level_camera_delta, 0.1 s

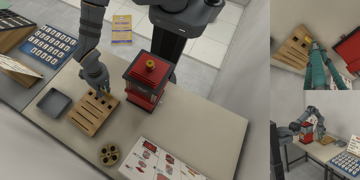R -166 693 309, 0 100 0, 57 0 82, 26. Base. Camera 754, -1 91 41, 100 1 0

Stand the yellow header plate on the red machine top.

R500500500500500500474
